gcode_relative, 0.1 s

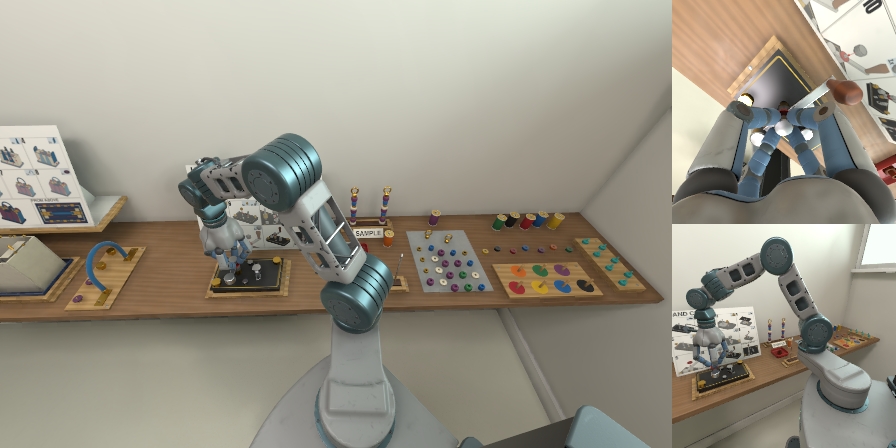R 564 -6 107, 0 0 -100, -64 -77 0, 18, tips 0 -19 156, 19 0 157, 0 18 156, -18 0 157. Base. Head -43 45. Camera -1 107 743, 52 -48 -71, -68 -73 0

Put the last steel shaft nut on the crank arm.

G91 G1 X0.0 Y0.0 Z0.0 A0.0 B0.0 C0.0 S22.8
M100 (thumb) 0.0 -2.4 0.2
M100 (index) 2.5 0.0 0.2
M100 (middle) 0.0 2.5 0.2
M100 (ring) -2.3 0.0 0.1
